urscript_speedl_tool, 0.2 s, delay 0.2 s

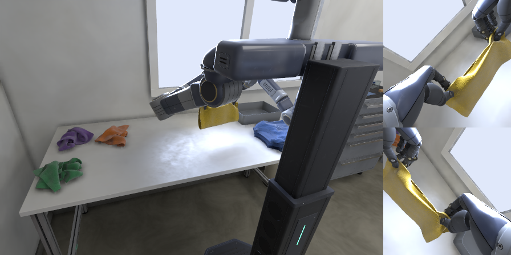R 273 448 1236, -4 100 4, -71 -6 70, 0, tips 19 37 125, 22 54 127, 4 50 127, -12 47 122, -27 49 109. L 91 447 1144, 0 100 5, 13 5 -99, 2, tips 18 -36 125, 23 -54 127, 9 -53 126, -13 -47 122, -28 -49 110. Base. Camera 1491, 2 46 89, 100 -4 0

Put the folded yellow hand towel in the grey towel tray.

speedl(in_tool([-0.005, -0.001, 0.001, 0.00, 0.00, 0.00]), a=5) # right
rq_move(255) # right
set_thumb([0.000, 0.000, 0.000]) # right
set_index([0.000, 0.000, 0.000]) # right
set_middle([0.000, 0.000, 0.000]) # right
set_ring([0.000, 0.000, 0.000]) # right
set_little([0.000, 0.000, 0.000]) # right
speedl(in_tool([0.004, -0.002, 0.001, 0.00, 0.00, 0.00]), a=5) # left
rq_move(255) # left
set_thumb([0.000, 0.000, 0.000]) # left
set_index([0.000, 0.000, 0.000]) # left
set_middle([0.000, 0.000, 0.000]) # left
set_ring([0.000, 0.000, 0.000]) # left
set_little([0.000, 0.000, 0.000]) # left
set_base([0.109, -0.187, -0.05])
